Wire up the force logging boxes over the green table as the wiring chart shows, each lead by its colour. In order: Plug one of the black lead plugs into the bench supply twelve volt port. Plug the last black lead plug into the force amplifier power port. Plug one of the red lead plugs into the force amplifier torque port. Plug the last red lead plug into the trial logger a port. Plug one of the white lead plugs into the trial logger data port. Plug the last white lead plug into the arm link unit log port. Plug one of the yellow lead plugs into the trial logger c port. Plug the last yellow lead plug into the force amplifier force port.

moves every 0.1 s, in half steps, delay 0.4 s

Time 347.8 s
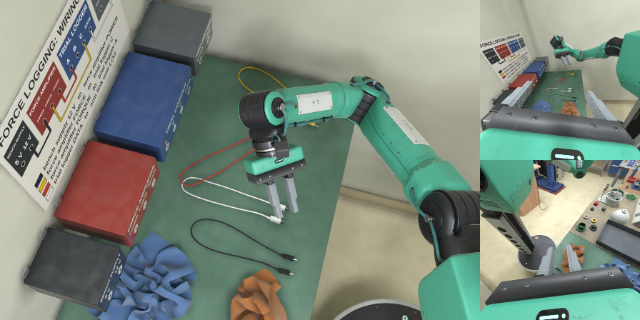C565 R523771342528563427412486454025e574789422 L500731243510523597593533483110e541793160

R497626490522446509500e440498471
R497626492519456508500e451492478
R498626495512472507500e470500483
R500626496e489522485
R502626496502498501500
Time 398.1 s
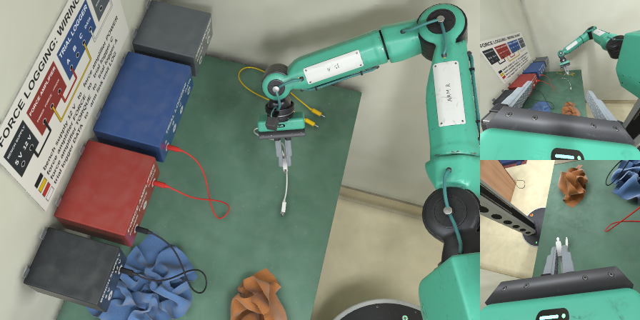C565 R527817394511578438402518505008e607739433 L500731243510523597593533483110e541793160

R471478544481556468500
R469482544477556471500
R467484543474554474500
R464486541471554475500
R462488541470556479500
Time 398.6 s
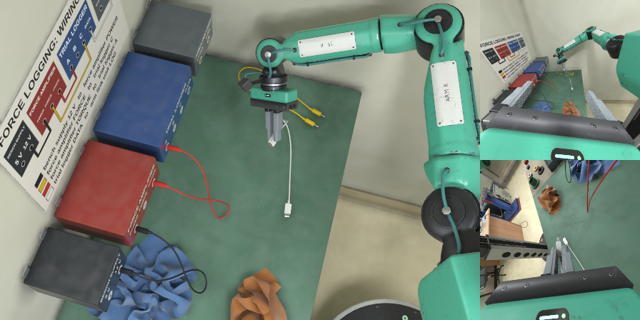C565 R520810407501568427427551546008e606740433 L500731243510523597593533483110e541793160

R460490540468556483500
R457490541467556484500
R453494537464556487500
R451498534462558493500
R448500531462558497500
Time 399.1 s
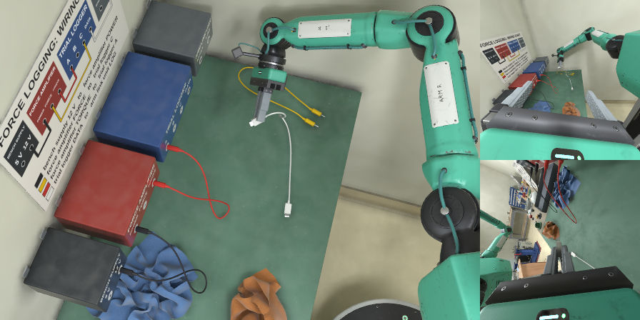C565 R510807419475550417469577556008e603741433 L500732243510523597593533483110e541793160

R447500530462556502500
R443504528462550504500
R441508528463542506500
R437512528462526508500
R440512525466510510500
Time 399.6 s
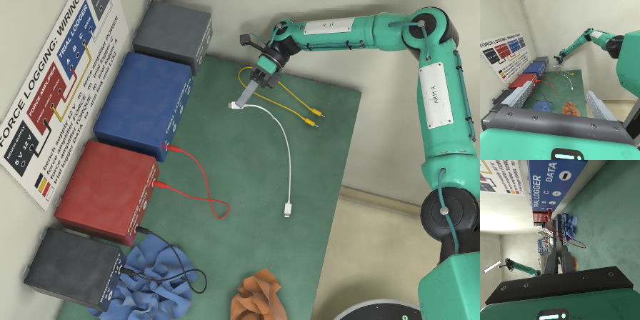C565 R497807429438527427500594534008e602742434 L500731243510523597593533483110e541793160

R462508515478502506500
hold
hold
hold
hold
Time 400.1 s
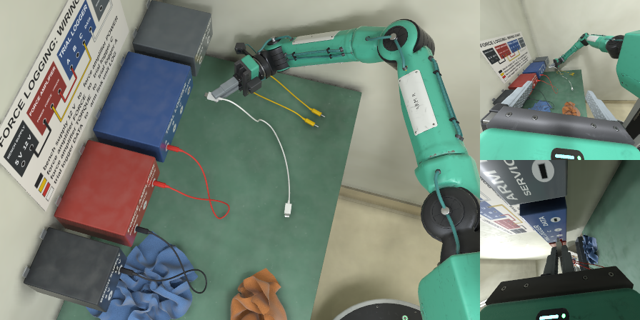C565 R481810437420501440500600502008e591752433 L500732243510523597593533483110e541793160

hold
R499500497
hold
hold
hold
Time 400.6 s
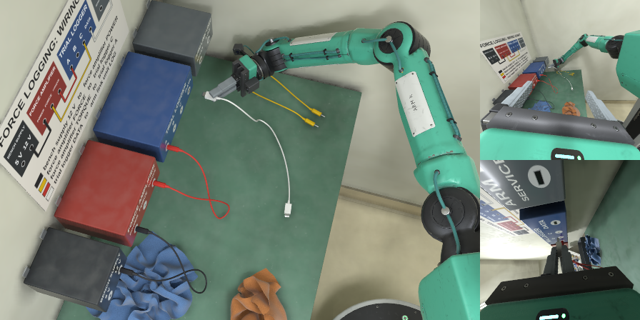C565 R481810437420500440500600500008e589753433 L500731243510523597593533483110e541793160

R488496502
R474494506
R465494505
R467494506
R476492505499502502500
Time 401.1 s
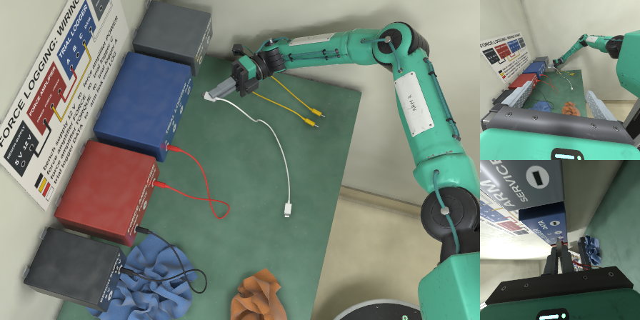C565 R480810437420500440500600500008e589753433 L500731243510523597593533483110e541793160

R486494503
R488496502
R488496502
hold
hold
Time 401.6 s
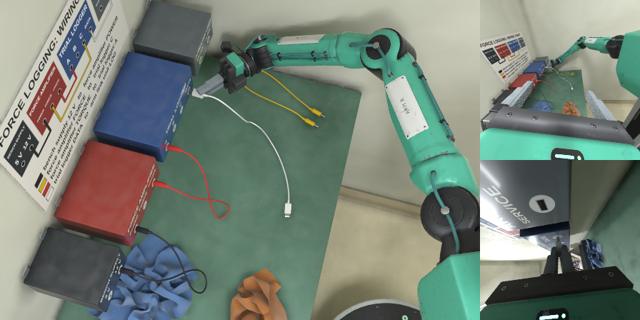C565 R472810439420500440500600500008e583758432 L500732243510523597593533483110e541793160

hold
R488496502
R482496506
R483496504
hold
hold
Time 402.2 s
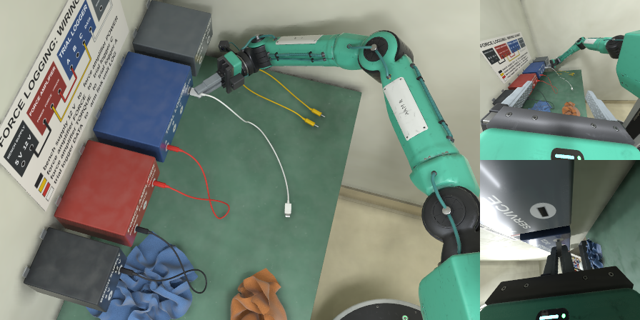C565 R471810440420500440500600500008e581759431 L500731243510523597593533483110e541793160

R498496499
R505496498
R508496497
hold
hold
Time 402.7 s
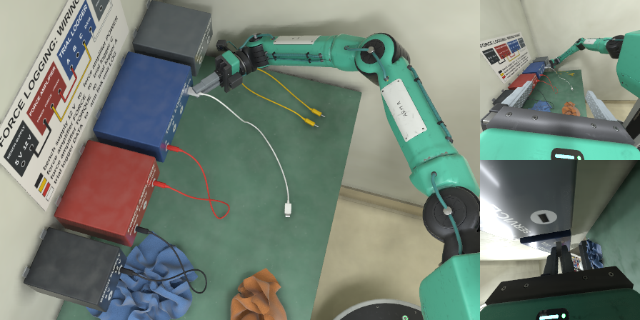C565 R470810440421500439500600500008e580760431 L500731243510523597593533483110e541793160

R506496496500500500516
hold
hold
hold
R506498500503498499500
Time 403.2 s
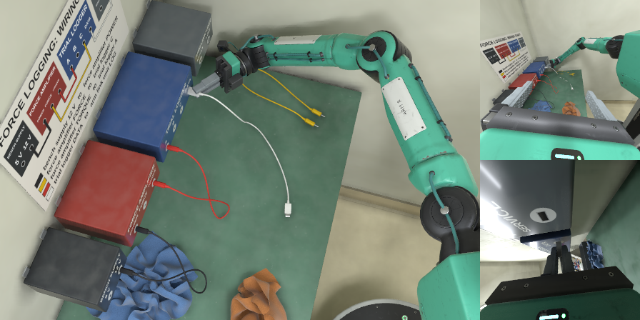C565 R470810440419500441500600500008e581759431 L500732243510523597593533483110e541793160

R531498513507494499500
R563494521513490499500
R581494507528478494500
R587494482544464492505
R585496466552456493500
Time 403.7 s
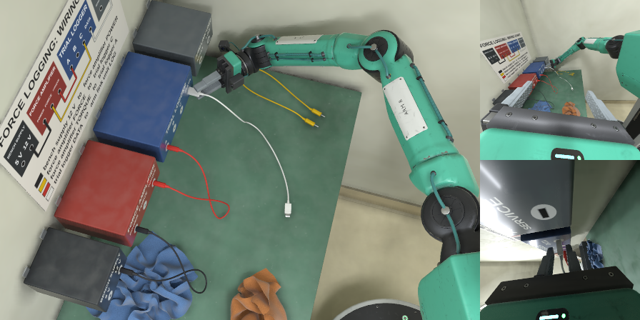C565 R471810440420500440500600500024e582759431 L500731243510523597593533483110e541793160

R585498461555456497500
R582500458557456504500e559470505
R582502454555454508500
R579504450554454511500
R576508447554456516500
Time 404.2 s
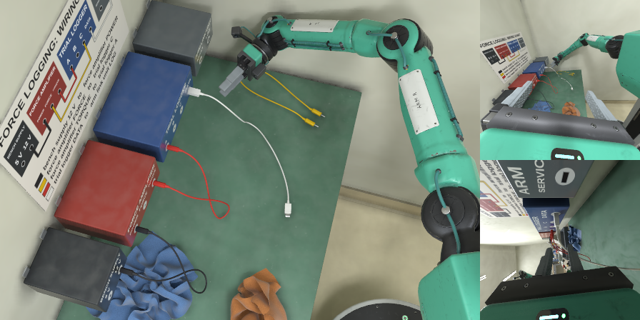C565 R490809439436523427501596529029e592751433 L500731243510523597593533483110e541793160

R571510443553456519500
R570512440551456523500
R566516439548456526500
R563518437546456530500
R557524435542456535500
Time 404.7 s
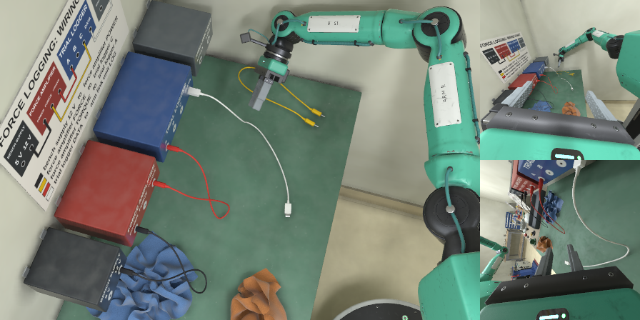C565 R510811428462556427475570567029e609741433 L500731243510523597593533483110e541793160

R553530433539456537500
R549540429531454534500
R544552425525450530500e512512498
R532574422512444518500e475532514
R519592428504438506500
